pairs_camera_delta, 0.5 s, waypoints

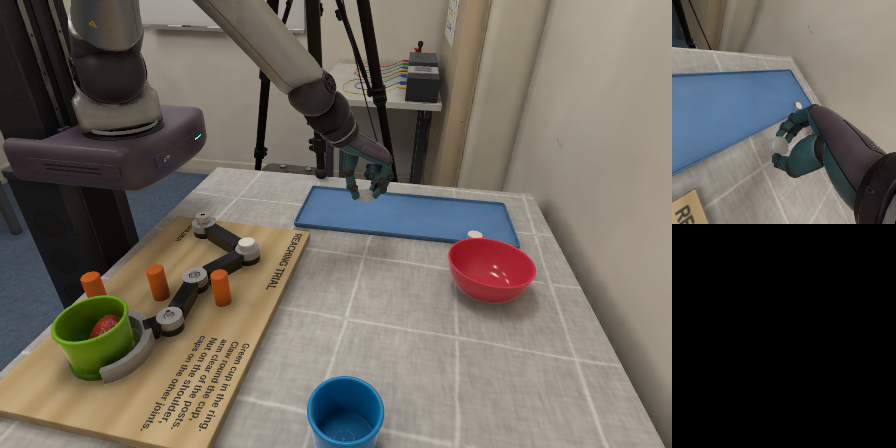R 58 -65 809, -1 85 52, 92 -19 34, 24, tips 15 28 124, 24 67 125, 6 66 125, -10 42 56, -22 42 51. Base. Camera 498, 1 -85 -52

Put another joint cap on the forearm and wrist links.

position x=-189 y=+46 z=-77 rotation rx=+0.5 ry=-15.1 rz=-9.0 grip=-15 thumb thumb_x=+2 thumb_y=+17 thumb_z=-5 index index_x=-2 index_y=-10 index_z=-3 middle middle_x=+0 middle_y=-7 middle_z=-2 ring ring_x=+0 ring_y=-1 ring_z=+0 little little_x=+1 little_y=-1 little_z=+1 | base forward=+0 left=+0 turn_left=+0.0
